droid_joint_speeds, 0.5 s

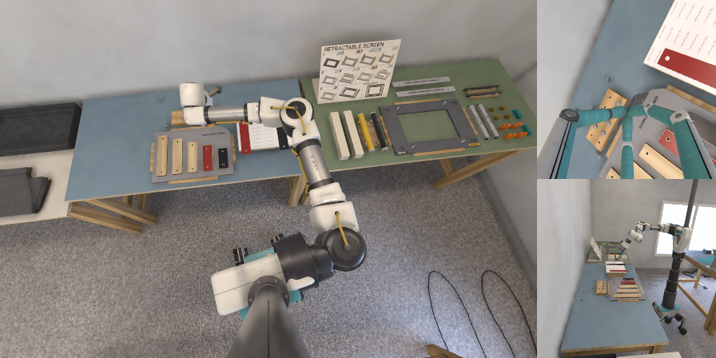R joints 94 9 -104 77 66 -76 -91, 770 22 250, 48 -13 -87, -84 22 -50, 0, tips 0 -4 199, 4 4 199, -3 3 198. Torso joints 496. Base. Camera 32 -21 1135, 34 -11 -93, -30 -95 0

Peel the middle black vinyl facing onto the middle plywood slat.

[0.00, -0.07, -0.01, -0.06, 0.01, -0.02, 0.00, 0.84, 0.000, 0.000, 0.000, 0.000, 0.000, 0.000, 0.000, 0.000, 0.000, 0.000, 0.016, 0.117, 0.089]
